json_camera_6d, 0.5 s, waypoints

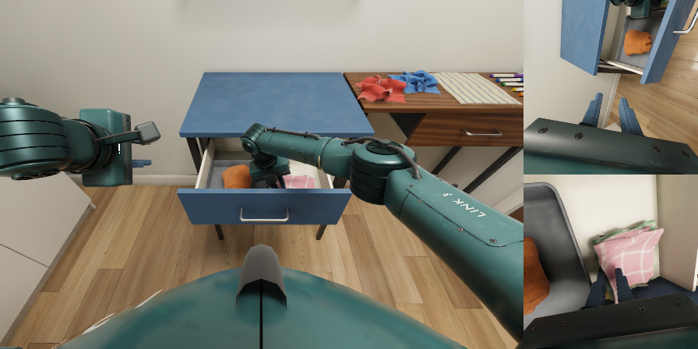R 56 40 694, 34 63 70, 94 -23 -25, 18. L -232 -44 425, 1 -6 100, 0 100 6, 30. Base. Head 0 48. Camera 594, 0 -67 -74
{"right": {"position": [0.056, 0.040, 0.694], "rotation": [-0.003, -0.745, 0.667, 0.940, -0.229, -0.252], "gripper": 0.018}, "left": {"position": [-0.232, -0.044, 0.425], "rotation": [1.000, 0.002, -0.014, -0.001, 0.998, 0.058], "gripper": 0.030}, "base": [0.000, 0.000, 0.000], "head": [-0.002, 0.838]}

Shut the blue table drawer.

{"right": {"position": [0.043, 0.030, 0.682], "rotation": [-0.002, -0.744, 0.668, 0.951, -0.207, -0.228], "gripper": 0.018}, "left": {"position": [-0.232, -0.044, 0.425], "rotation": [1.000, 0.002, -0.014, -0.001, 0.998, 0.058], "gripper": 0.030}, "base": [0.000, 0.000, 0.000], "head": [-0.002, 0.837]}
